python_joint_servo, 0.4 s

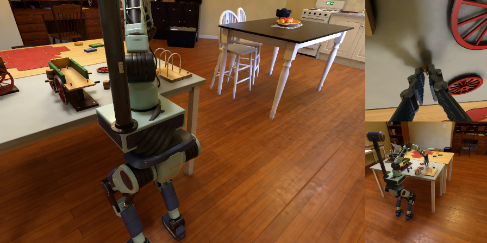R joints 27 39 -13 96 57 44 -103, 585 -252 852, 49 22 -85, -42 91 0, 10. Torso joints 271. Base. Camera -664 394 1320, 63 -56 -54, -65 -76 3
arm.servo_j([0.479, 0.674, -0.224, 1.680, 0.997, 0.769, -1.804])
arm.gripper.move(0.010)
torso.move(0.271)
base.move(0.000, 0.000, 0.000)

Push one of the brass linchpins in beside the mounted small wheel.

arm.servo_j([0.367, 0.511, -0.284, 1.692, 0.840, 0.785, -1.654])
arm.gripper.move(0.000)
